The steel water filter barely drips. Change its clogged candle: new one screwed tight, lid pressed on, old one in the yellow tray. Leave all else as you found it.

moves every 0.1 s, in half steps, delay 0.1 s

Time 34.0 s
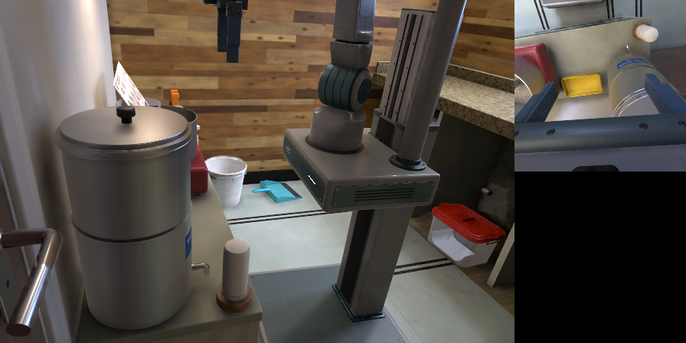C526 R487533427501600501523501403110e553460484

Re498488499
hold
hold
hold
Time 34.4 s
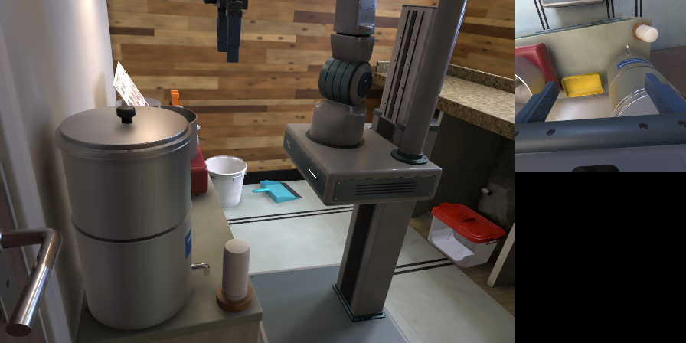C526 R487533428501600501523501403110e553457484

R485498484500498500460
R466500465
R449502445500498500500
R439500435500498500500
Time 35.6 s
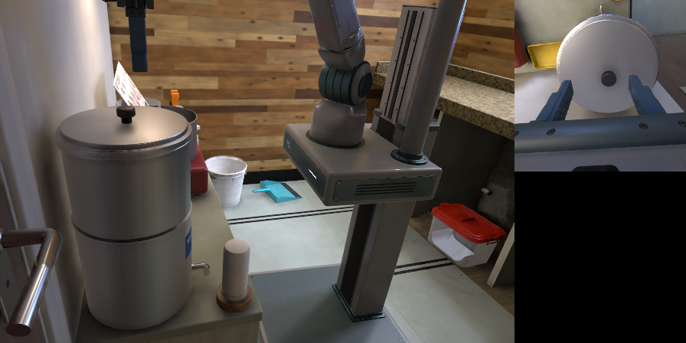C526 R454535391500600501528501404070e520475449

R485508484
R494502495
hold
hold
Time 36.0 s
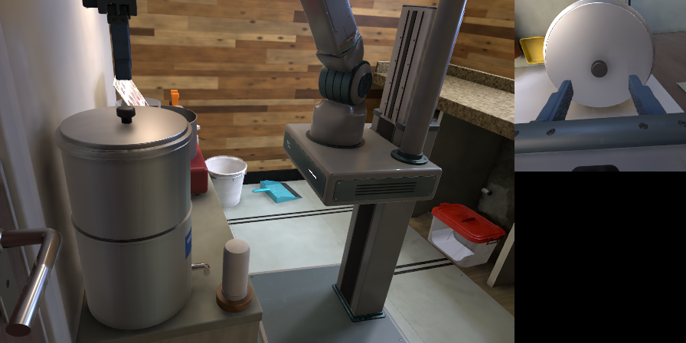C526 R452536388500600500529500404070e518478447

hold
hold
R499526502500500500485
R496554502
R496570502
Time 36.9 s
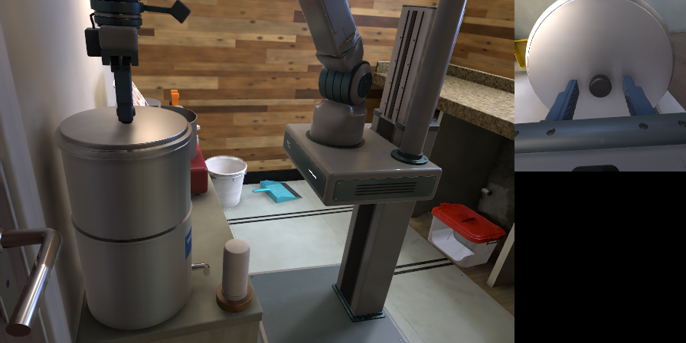C526 R451553389500600500529500404055e517479446

hold
hold
hold
R499500502498500499460
R499500502498500499460
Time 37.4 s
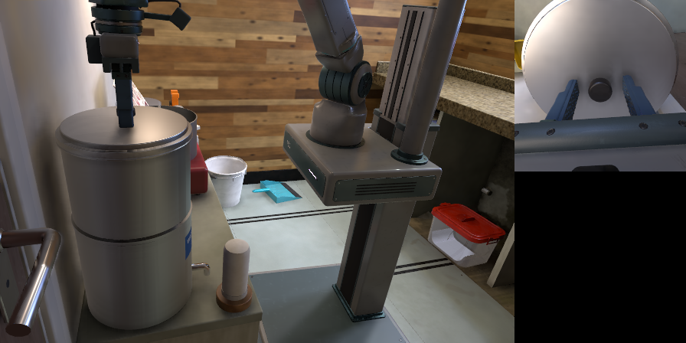C526 R451555389500600500529500404055e517479446

R500500500500502500463
hold
R500494503
R502482504500500500500
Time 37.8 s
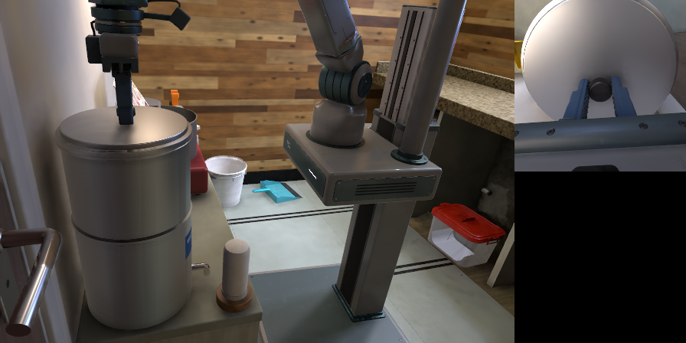C526 R451555389500600500529500404027e517479446

R507464515
R517446535
R527450562
R537464584
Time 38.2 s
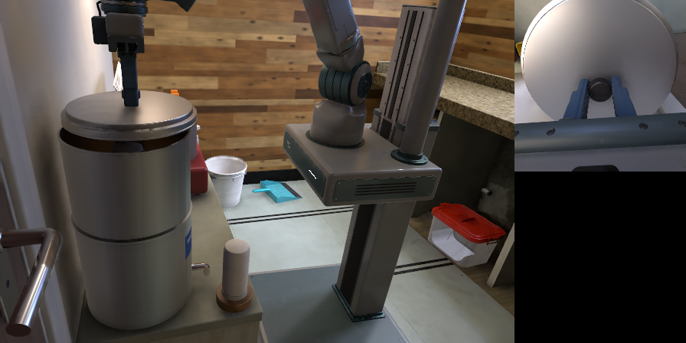C526 R453547394500600500529500404027e519476449

R542480598
R546492603
R546498603
R546500603
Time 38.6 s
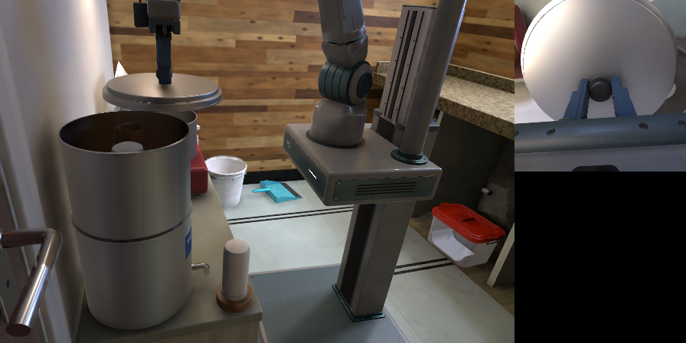C526 R462544415500600499529499404027e530465464

R545508600
R543524596
R537548584
R529576566
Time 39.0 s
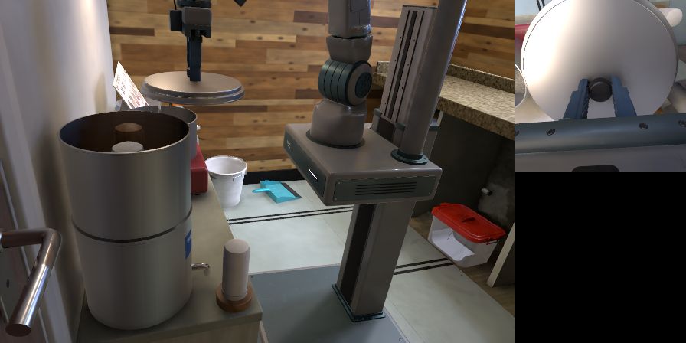C526 R472548436500600499529499404027e542459477

R520594544
R511604526
R505608514
R501610506
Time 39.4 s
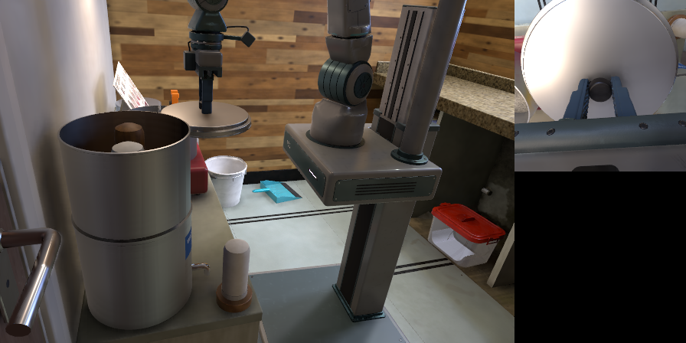C526 R475572445501600500529499404027e539460476

R502610501
R500610500
R500610500
R500610500
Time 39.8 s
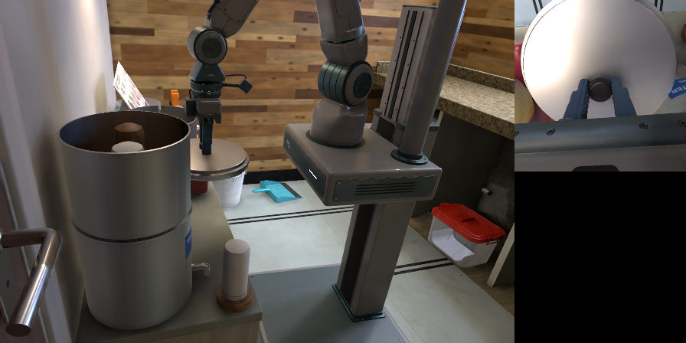C526 R476593445501600500529500404027e528464469

R498608499
R496608495
R495608494
R493606492
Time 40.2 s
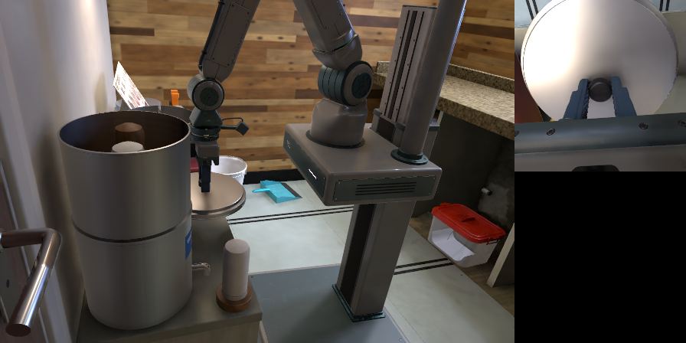C526 R475620444501600500529499404027e506480458

R493588492
R494564491
R496544495
R497532498
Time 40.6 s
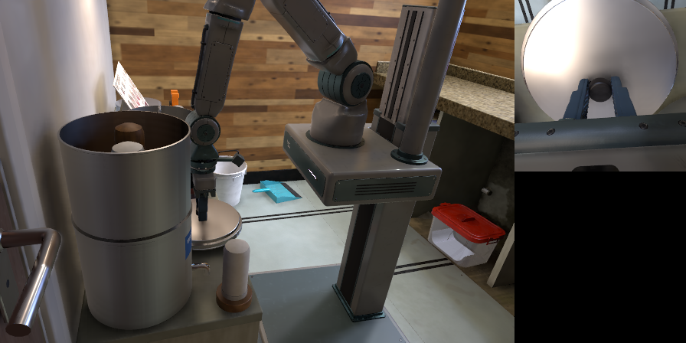C526 R474635443501600499529499404027e497490454

R498522499
hold
hold
R498504499502500501535
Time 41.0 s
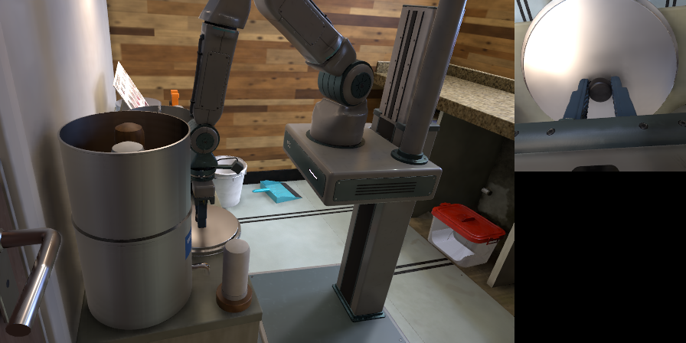C526 R474638443500600499529499404027e494494453

hold
R500502500500500500500
R502498501
R502494501
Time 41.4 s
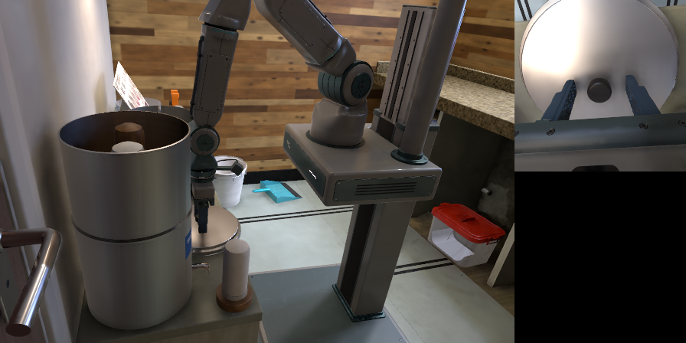C526 R474639443500600500529500404062e494495452

R500472500
R500448500500502500500
R500428500500516500500
R502420501500530500500
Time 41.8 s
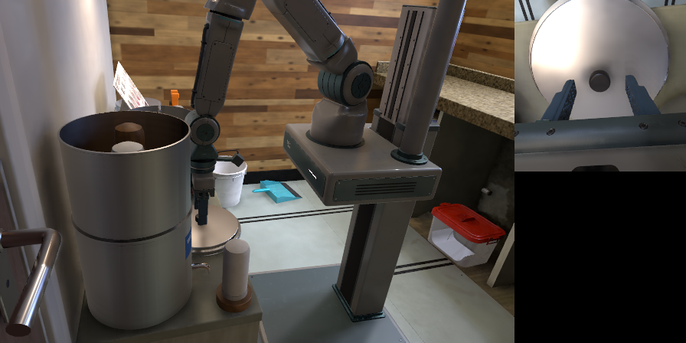C526 R474629443500600500524500403062e501487454

R503416500500536500500
R502416501498538499500
R500416500500538497500
R498416499501538498500
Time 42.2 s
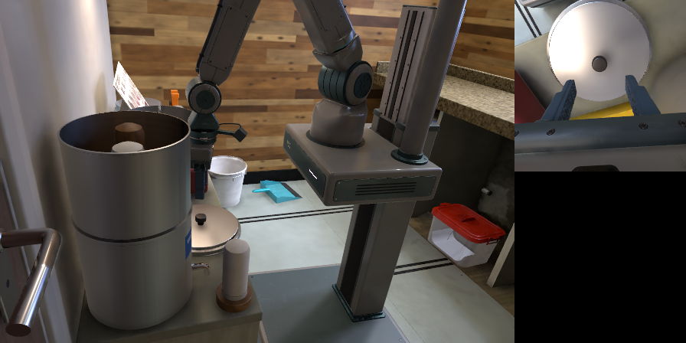C526 R474613443500600499500499400062e511477456

R498418496500538500500
R500418497500538500500
R497416498500540500500
R495416494500540500500
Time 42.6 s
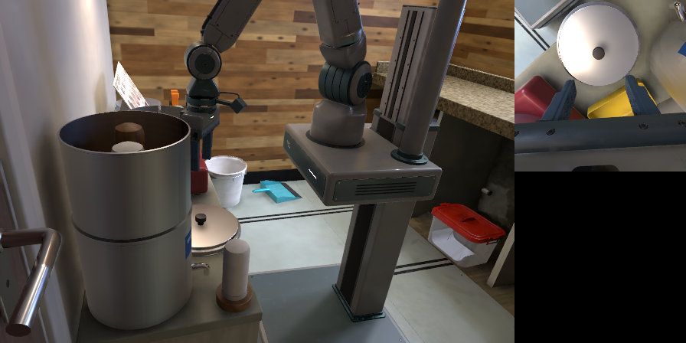C526 R473595442500600500472500404062e525468460

R494418491500538497500
R494420488500538497500
R491420486500538500500e538486513
R489420482500538500500
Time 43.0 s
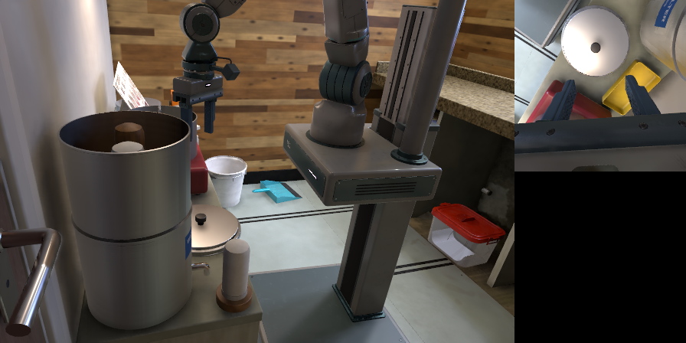C526 R472577440500600499445500417062e535463465

R485422474500538500500
R480426470500538500500
R475436459500538500500
R469446447500538500500
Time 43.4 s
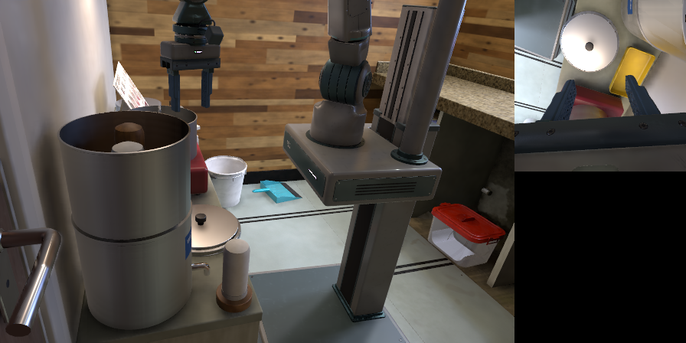C526 R468560434500600500423499436062e540461467

R461466439500538497500
R457482434498538499500
R455494430500538500500
R457498426500538500500
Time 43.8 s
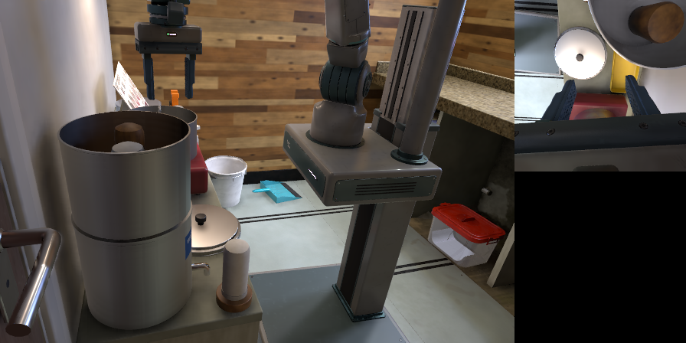C526 R460553420500600500408500460062e536465458

R456502428500538500500
R457502431499538502500
R462500440499538502500
R470500450498536499500
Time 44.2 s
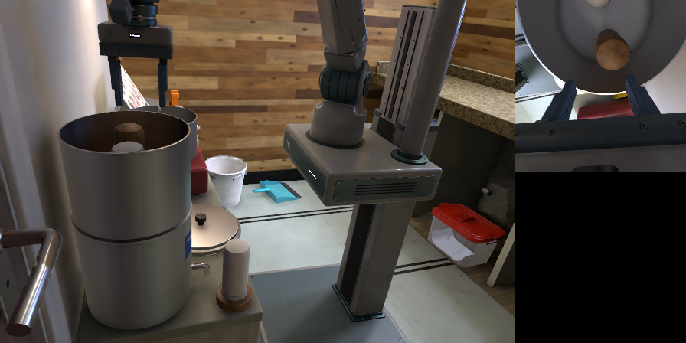C526 R450554403500600500400500492062e527476442

R483500473498522499500
R494500491499508502500
hold
hold
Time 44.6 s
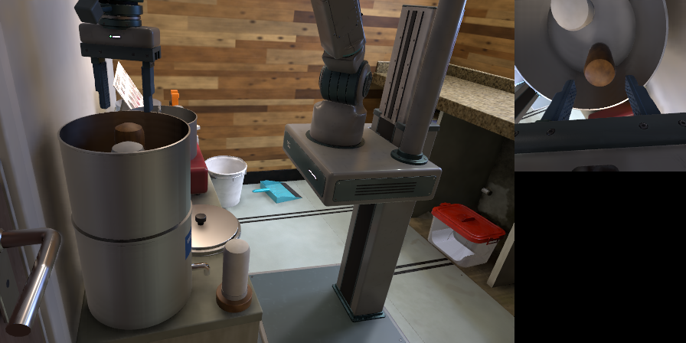C526 R448554400500600500400500502062e525479440

R499510502500514500500
R499520502500530500500
R500524500500536500500
R500524500500536500500
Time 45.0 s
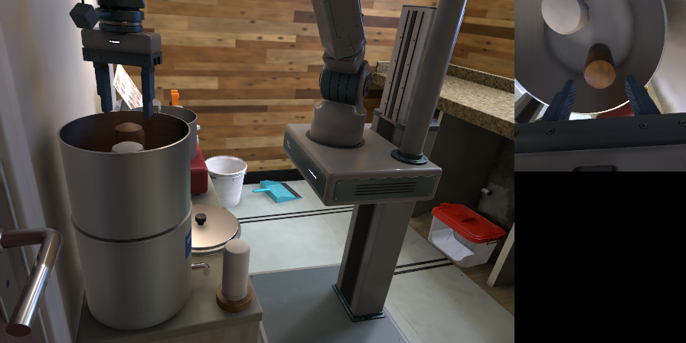C526 R448556400500600500401500516062e526479439

R500524500498536499500
R501524498498536499500
R500522500500536500500
R500522500500536500500
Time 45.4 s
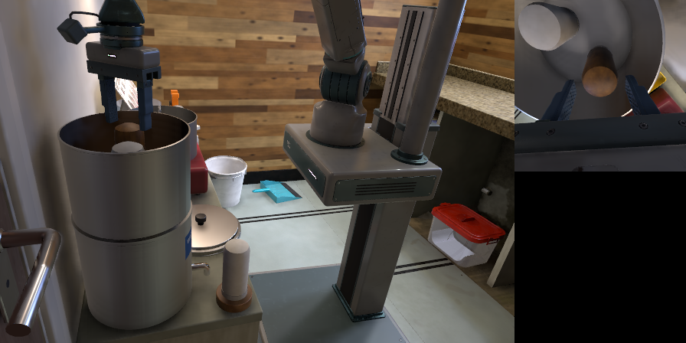C526 R448562400500600500409500542062e526481436

R500524500500536500500
R500524500500532500500
R500522500500522500500
R499520502
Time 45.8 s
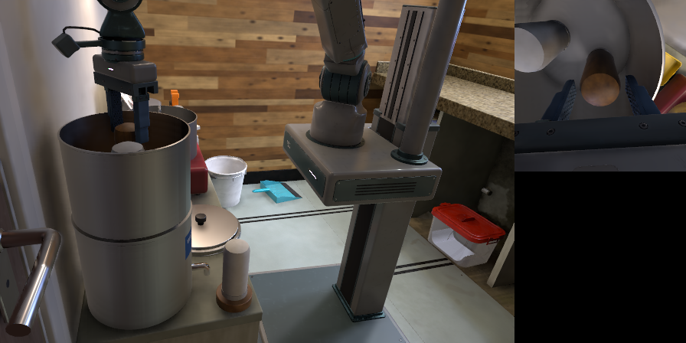C526 R448567399500600500423500563062e526483433

R499514502500502500500
hold
hold
hold
R500500500500500500460
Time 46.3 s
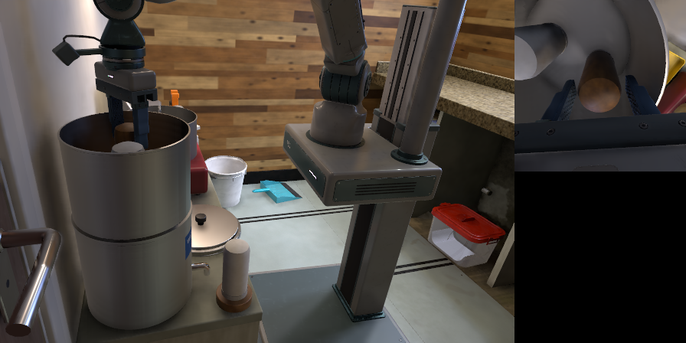C526 R448569400500600500424500565062e526484432

R500500500500500500460
R499500502500500500460
R499500502500500500490
R499500502500476500490
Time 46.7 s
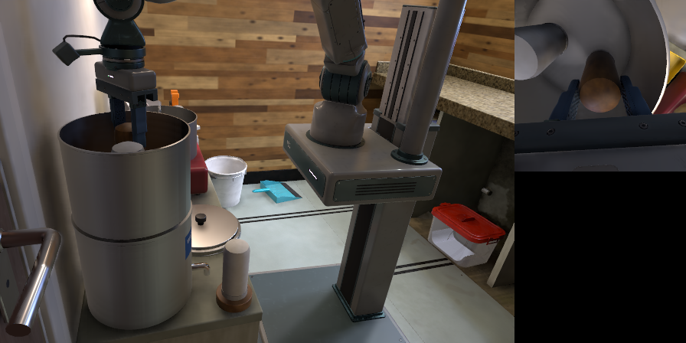C526 R448569400500600500424500565049e526484432

R499500502500432500490
R499500502502400501500e490492517
R500500500502390501500
R500500500502390501500
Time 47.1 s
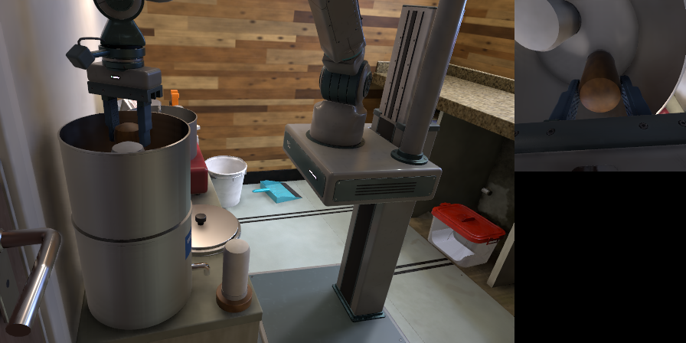C526 R448569400501600500402501518049e524483435

R500500500500390503500
R500500500500390503500
R500500500500390503500
R500500500500390503500
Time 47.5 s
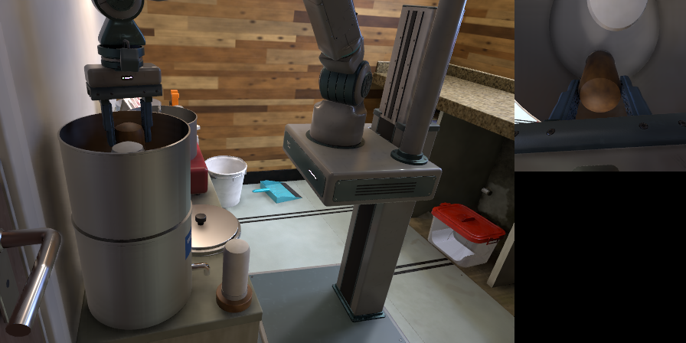C526 R448569400501600500420501440049e521481440

R500500500500390503500
R500500500500392503500
R500500500499392502500
R499500502499390502500
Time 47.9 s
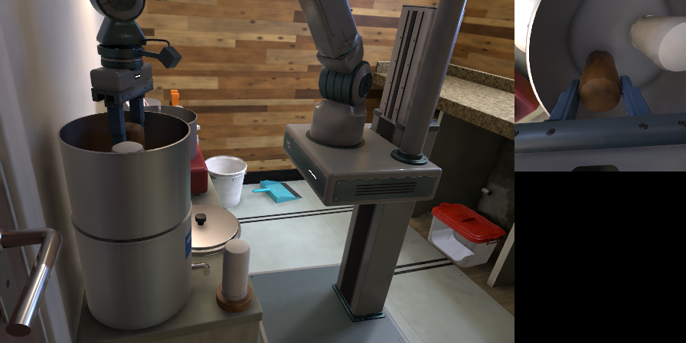C526 R448569400501600501489501401049e517480445

R500500503499390502500
R502500501499390502500
R502500501499390502500
R502500501499392502500
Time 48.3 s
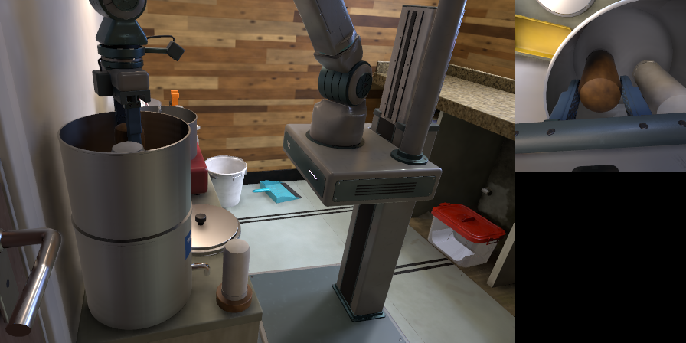C526 R448569399501600500565500424049e514479450

R500500503499392502500e490498517
R500500503499390502500
R500500503499390502500
R500500503500392503500
